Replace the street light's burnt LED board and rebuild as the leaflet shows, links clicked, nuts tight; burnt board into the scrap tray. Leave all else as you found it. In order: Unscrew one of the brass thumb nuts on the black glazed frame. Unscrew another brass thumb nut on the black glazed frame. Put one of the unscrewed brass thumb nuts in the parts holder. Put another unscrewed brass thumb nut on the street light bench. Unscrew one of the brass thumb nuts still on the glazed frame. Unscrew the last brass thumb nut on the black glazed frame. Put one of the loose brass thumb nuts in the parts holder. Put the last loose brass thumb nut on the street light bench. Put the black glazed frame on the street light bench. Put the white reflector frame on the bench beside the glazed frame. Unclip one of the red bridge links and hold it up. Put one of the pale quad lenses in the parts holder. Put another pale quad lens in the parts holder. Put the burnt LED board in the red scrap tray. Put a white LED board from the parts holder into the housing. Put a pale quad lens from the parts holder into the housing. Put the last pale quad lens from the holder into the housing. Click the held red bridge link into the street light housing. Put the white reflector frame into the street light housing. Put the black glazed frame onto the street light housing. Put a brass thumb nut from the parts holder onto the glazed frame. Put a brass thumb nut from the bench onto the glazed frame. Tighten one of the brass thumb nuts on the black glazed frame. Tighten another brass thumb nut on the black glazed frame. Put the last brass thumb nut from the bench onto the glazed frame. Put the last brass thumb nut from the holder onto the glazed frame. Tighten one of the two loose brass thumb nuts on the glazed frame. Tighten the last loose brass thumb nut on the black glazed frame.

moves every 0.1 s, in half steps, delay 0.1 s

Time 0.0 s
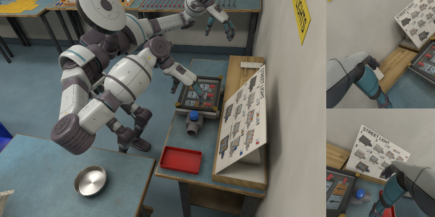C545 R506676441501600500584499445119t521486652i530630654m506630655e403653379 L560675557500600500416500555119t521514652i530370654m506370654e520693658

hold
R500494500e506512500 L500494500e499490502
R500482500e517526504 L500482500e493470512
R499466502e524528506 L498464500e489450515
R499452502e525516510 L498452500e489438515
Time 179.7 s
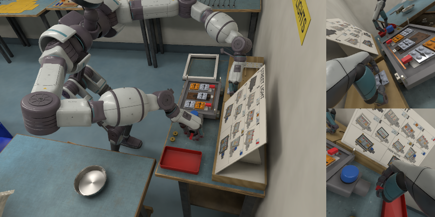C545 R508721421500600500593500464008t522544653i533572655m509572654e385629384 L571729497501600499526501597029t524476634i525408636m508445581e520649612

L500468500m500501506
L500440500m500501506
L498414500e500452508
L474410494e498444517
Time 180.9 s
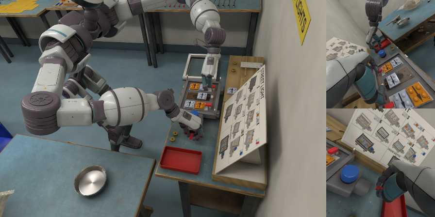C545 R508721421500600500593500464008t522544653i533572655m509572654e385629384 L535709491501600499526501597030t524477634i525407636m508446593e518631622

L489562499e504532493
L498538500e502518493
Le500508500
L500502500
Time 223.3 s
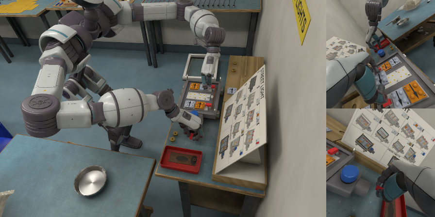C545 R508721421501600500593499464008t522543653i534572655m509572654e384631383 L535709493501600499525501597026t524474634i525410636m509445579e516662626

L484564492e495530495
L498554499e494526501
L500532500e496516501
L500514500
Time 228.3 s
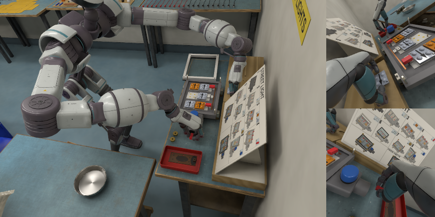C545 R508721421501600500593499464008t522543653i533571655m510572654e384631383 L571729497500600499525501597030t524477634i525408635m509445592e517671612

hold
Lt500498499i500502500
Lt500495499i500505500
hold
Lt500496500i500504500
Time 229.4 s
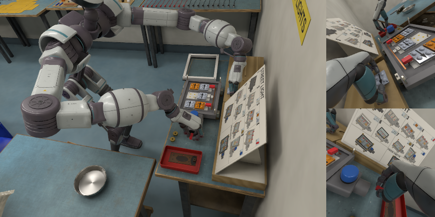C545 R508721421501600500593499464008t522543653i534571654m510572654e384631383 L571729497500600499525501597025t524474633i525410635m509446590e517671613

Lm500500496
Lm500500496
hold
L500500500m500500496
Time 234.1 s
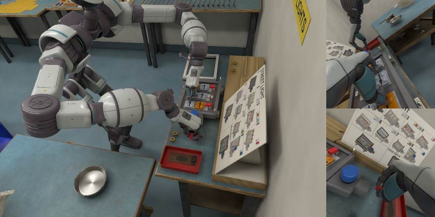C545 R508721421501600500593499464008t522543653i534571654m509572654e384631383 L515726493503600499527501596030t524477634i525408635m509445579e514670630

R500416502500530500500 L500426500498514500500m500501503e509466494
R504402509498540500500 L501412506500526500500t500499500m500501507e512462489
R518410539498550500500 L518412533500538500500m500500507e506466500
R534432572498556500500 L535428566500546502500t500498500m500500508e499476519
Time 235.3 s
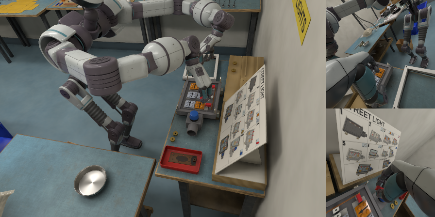C545 R528697462501600499526499403008t522543653i534571654m509572654e438617414 L538703536500600496583502556029t524476634i525408635m509446592e510660645

R547520606498550500500e600464644 L562500618504540499500e497488511
R541534591498552499500e584492632 L560500619504540499500e497486511
R525556558498546500500e561536588 L559502619504540499500e499478511
R512566522500534500500e536552547 L560502615506542500500e500454508
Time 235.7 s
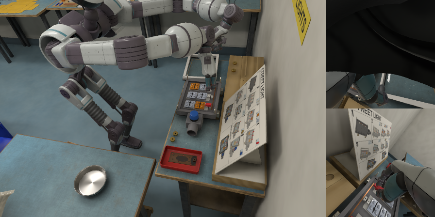C545 R538701484500600498489498401008t522543653i534571654m509572654e460615441 L551704561499600497595502530029t524476634i525408635m509446593e509658649

R504556501500520500500 L561506611506542500500e505428503
R499542496 L555518604506544499500e506424499
R498530500 L538552577504542499500e506446490
R499528502 L522584546504540499500e508484482
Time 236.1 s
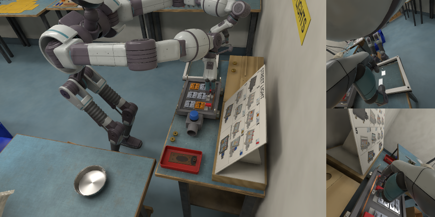C545 R540713486499600498472498404008t522543653i534571654m509572654e465623447 L564706583497600499600503500029t524476634i525408635m509446593e509646650

R500518502 L511586518504532499500
R501508498 L505564505503522497500
L501532498
L498510500501504498500
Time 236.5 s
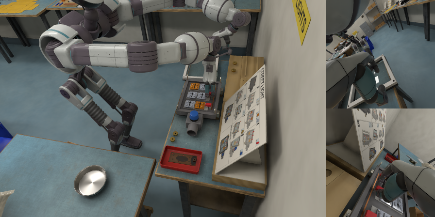C545 R540717487499600498473498404008t522543653i534571654m509572654e466625447 L567721590497600500597503477029t524476634i525408635m509446593e511646647

hold
hold
R500508500
R500516500
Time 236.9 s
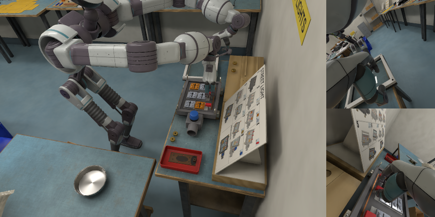C545 R540716487499600498473498404008t522543653i534571654m509572654e465625447 L566722590498600501597502476029t524476634i525408635m509446593e511647647

R498518500500500502500
R500514500
R500508500
hold
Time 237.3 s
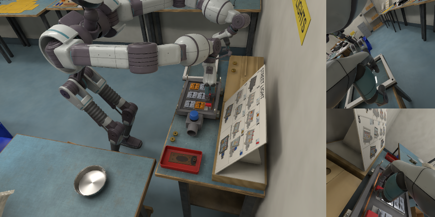C545 R540719487498600498473498404008t522543653i534571654m509572654e466627448 L567723590498600501597502476029t524476634i525408635m509446593e511646647

hold
R500508500
R500514502
R500518502
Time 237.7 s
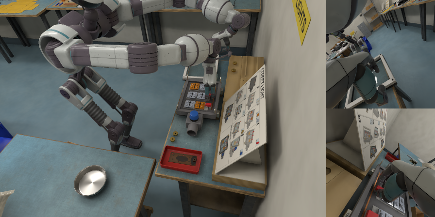C545 R540719487499600498473498404008t522543653i534571654m509572654e466627448 L567722590498600501597502476029t524476634i525408635m509446593e511646647

R500522500
hold
R498520500t502526490i497486495
hold
hold
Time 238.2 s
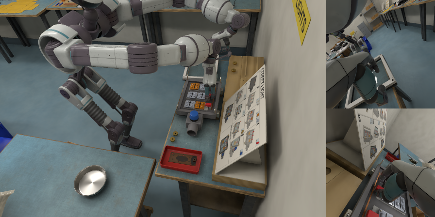C545 R540720487499600498473498404008t522544653i534572654m509572654e466628448 L566722590498600501597502476029t524476634i525408635m509446593e511647647

R498512500
R498506500
R498498500
R498494500
R498492500
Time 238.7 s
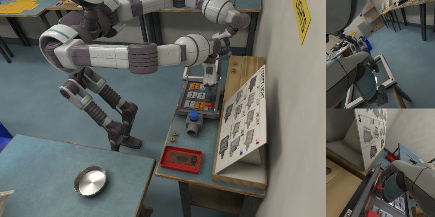C545 R540720487499600498473498404008t522544653i534572655m509573654e466627448 L567723590498600501597502476029t524476634i525408635m509446593e511647647

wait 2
R498496500
R498500500
hold
R498500500
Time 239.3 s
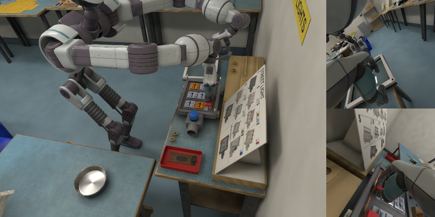C545 R540720487499600498473498404008t522544653i534572655m509573654e466627448 L567722590498600501597502476029t524476634i525408635m509446593e511646647

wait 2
Rt501513496i499492498m500494498
Rt499500500i500499500m500499500
Rt500499500i500501500m500501500
hold
Rt500500499i500501499m500501499
Ri500501500m500501500
Rt500496500i500505500m500505500
Rt500491500i499510500m500510500
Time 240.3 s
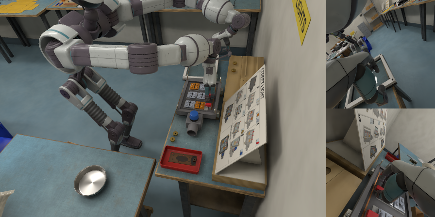C545 R540720487498600498473498404013t522541653i534575655m509575654e466627448 L567723590498600501597502476029t524476634i525408635m509446593e511647647

Ri500508500m500507500
Rt500495500i500504500
hold
hold
R500490500t500501501
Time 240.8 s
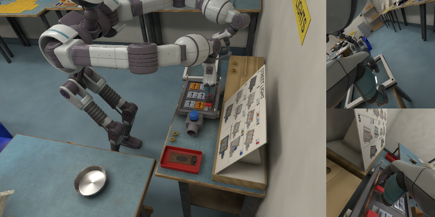C545 R539720487498600498473498404029t522533653i534582655m509583654e466627448 L567722590498600501597502476029t524476634i525408635m509446593e511646647

R500472500
R500452500
R500440500
R500442500
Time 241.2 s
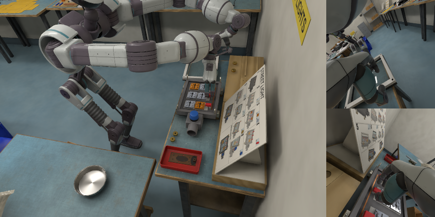C545 R540714487499600498473498404029t522534654i534582655m509583654e465624447 L567723590498600501597502476029t524476634i525408635m509446593e511646647

R500454502
R500472500
R502486500
hold
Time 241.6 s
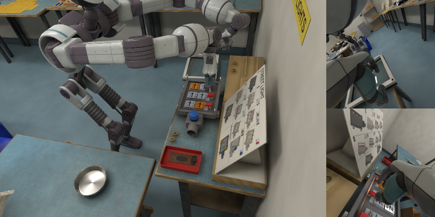C545 R539704487499600498473498404028t522534654i534582655m509583654e464619446 L567722590498600501597502476029t524476634i525408635m509446593e511646647

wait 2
Rt500498500i500502501m500499500
Rt499489502i498514503m499491495
Rt499472502i494530502m498477473
Rt500460499i491539498m499474454
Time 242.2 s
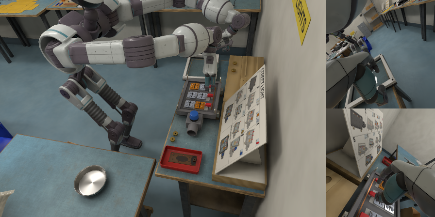C545 R540704487498600498473498404032t521531654i534586656m509581653e464619447 L567722590498600501597502476029t524476634i525408635m509446593e511647647

Rt501463496i492533495m501482452
Ri493519495m502495466
hold
Rm500500493
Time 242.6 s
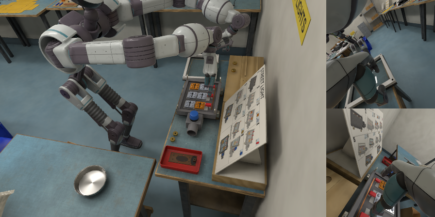C545 R540704487498600498473498404081t522490653i524627653m508554600e464619447 L567722590498600501597502476029t524476634i525408635m509446593e511646647

hold
hold
R493494514500490500500t500507502i500491502 L500490500t500499500i500501500
R485488531500480500500t500511502i500488502 L500478500t500496499i500505500
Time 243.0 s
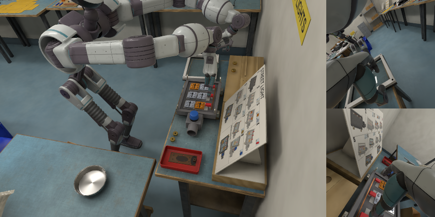C545 R540704487498600498473498404085t522486652i522629652m508554593e464619447 L567722590498600501597502476029t524476634i525408635m509446593e511646647

R475486549500472500500t500514502i500486502 L498470500t500493499
R470490561500466500500t499513500i499488500 L498472500t500495500i501505500
R465494573500462500500t499510499i499489500e499474513 L500470500t500496500i501505500e503474497
R462498580500460500500t500509499i500489498 L502466500e501460498
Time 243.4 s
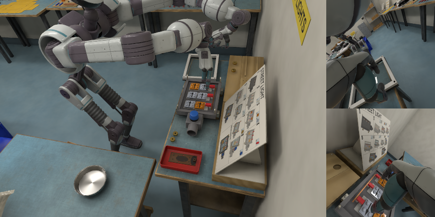C545 R535702496499600498492498400063t522501654i522614655m508554593e463615447 L566717590498600501597502476021t524471633i525413635m509446593e510645647

R461500582500458500500t500508499i500489493 L502460500i500503500e501464498
R459498584502456500500t501509495i502489487 L500458500t500498500e498466500
R457498585502456500500t502511488i503490484 L498464500e501470498
R458500587502456500500t502512482i503491488 L500476500t500501500i500502500e500474498
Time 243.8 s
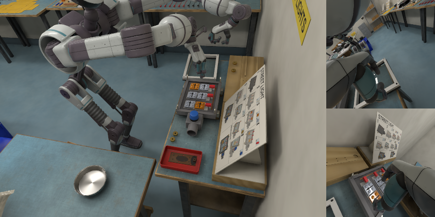C545 R526701516501600497526497404041t522514650i523597645m508554593e464611451 L567708590498600501597502476016t524468633i526417635m509446593e510637647

R460502586500458500500i502491493 L500508500t500498499i501504499m500500498
R462500586500458500500t500507491i501491498 L502536500t500501500i500500501m500500501
R460504586502456501500t500507497i501494500 L500556500t500499500i500499500m500500501
R459506584502454501500t500509499i500496500 L500554500
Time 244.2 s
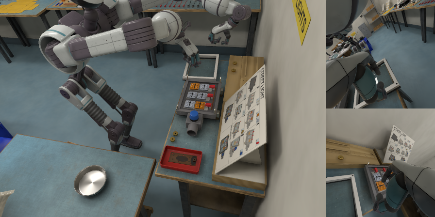C545 R518701534502600497555497417024t524525634i525585635m508554593e466608458 L567712590498600501597502476014t525467633i526419635m509446592e511636647

R459510582502454501500t501501500i501497499m500500499 L500546500e503514495
R461518576502452500500t500495500i500499500 L500538500e504508493
R474546552502452500500t500496500 L500534500
R486572526502452500500t500502499 L500534500
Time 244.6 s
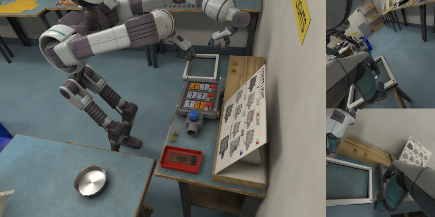C545 R511703549502600498577497437019t524529634i526582635m508554593e468607464 L567720590498600501597502476014t525467633i526418635m509446593e511639645

R494582510502458501500t500505500m500500501 L500532500
R499574502502464501500t500505500e502532483 L500528498
R500562500502472500500t500501500i500498499 L500522500e503508495
R500550498502480500500t501507498i502492497m500500497 L500516500
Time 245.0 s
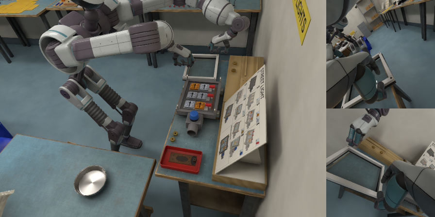C545 R509720554502600498594497466017t524531633i526583636m508554593e469614462 L566728590498600501597502476014t525467633i526418635m509446593e512643645

R500536498502490500500t500501500i500500499m501500500 L500512500
R500534498t500501500i500501500 L498518500
R502516500t500499501i499505502m500500502
R500506500
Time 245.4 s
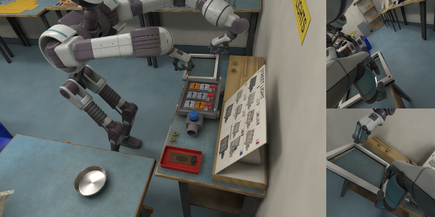C545 R509728554503600499596497473014t524533633i526581634m509554593e470618461 L566730590498600501597502476014t525467633i526418635m509446593e512644644

L500500500
hold
R500502498 L498502500
R501516498500496500500 L497514503500498500500
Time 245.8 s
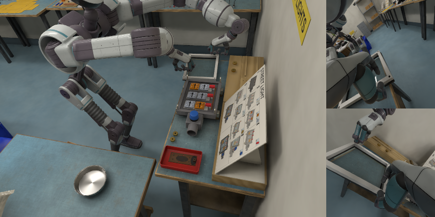C545 R509728554503600499596497472015t524534633i526583635m508554593e470619461 L566730590498600501597502476014t525467633i526418635m509446593e512644644

R501528498500494500500 L495528505500496500500
R500530498 L495530505500496500500
R500524500 L499524504
R500520500e503526495 L499520502
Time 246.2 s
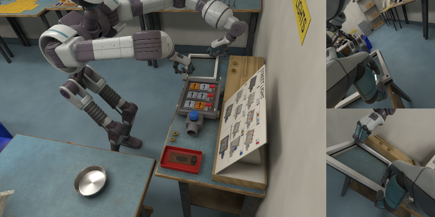C545 R509732553503600499597497475015t525534633i526583636m508554593e471622461 L566735591498600501597502478014t525467633i526418635m509446593e512646645

R500518500e501536487 L498518500e503504495
R500512498 L500512500e503500495
hold
hold
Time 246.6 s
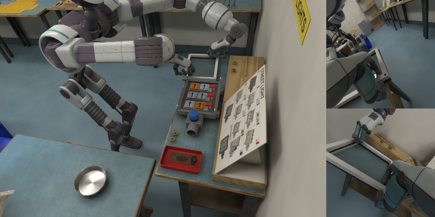C545 R509736553503600499597497475015t525534633i526583636m508554593e471627460 L566739591498600501597502478014t525467633i526418635m509446593e512647644

hold
hold
hold
Rt499504500i500496500 Lt500497500i500503500
Rt500505500i501495500 Lt499495500i500504500
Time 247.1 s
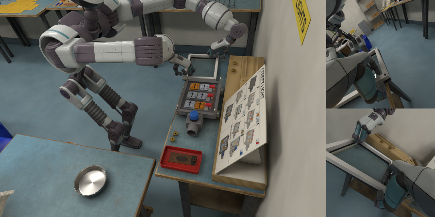C545 R509736553503600499597497475015t525534633i526583636m508554593e471627460 L566738591498600501597502478014t525467633i526418635m509446593e512647644

Ri501495500 Li500504500
Ri501495500 Lt500497500i501504500
Rt500501500i500495500 Li500504500
Rt500501500i500495500 Lt500499500i500504500
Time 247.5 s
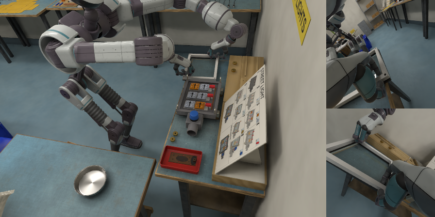C545 R509736553503600499597497475006t524539633i527577636m508554593e471627460 L566738591498600501597502478007t524462633i526423635m509446593e512647644

Rt500502500i501495500 Lt500498500i500504500
Rt500504500i500500499 Lt500497500i501505500
Rt500501499i500497499m500500499 Lt500496500
Rt501507497i501492496m500500497 Lt500498499i500502499
Rt501512494i502486493m500499496 Lt501493496i501506496m500500497
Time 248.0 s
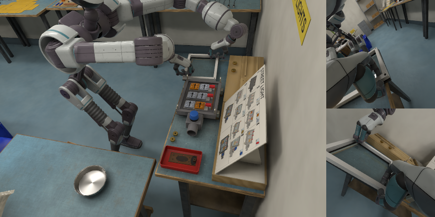C545 R509736553503600499597497475004t524540634i527574636m508554593e471627460 L565738591498600501597502478003t524460633i527427636m509446593e512647644

Rt502514493i503486492m500500496 Lt502488493i502512493m500501496
Rt501515493i503485492m500500496 Lt502486493i503513492
Rm500500496 Lt502486494i503514493m500500496
Rm500500496 Lm500500496
